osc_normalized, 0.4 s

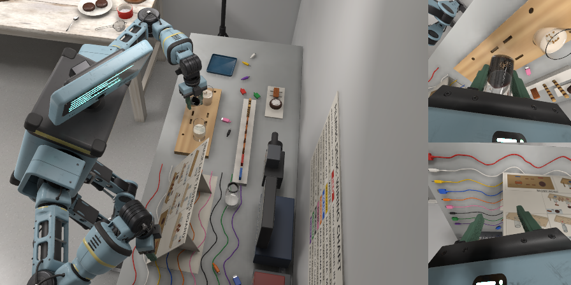R 390 -365 236, 13 2 -99, -25 97 -1, 72. L 398 335 134, 9 -10 -99, 78 63 1, 46. Base. Camera 629 -853 1492, -7 59 -80, 99 15 2

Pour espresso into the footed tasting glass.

[0.000, 0.000, 0.000, 0.000, 0.000, 0.000, -0.31, 0.014, -0.278, -0.059, 0.103, 0.095, 0.012, 0.28, 0.000, 0.000, 0.000]
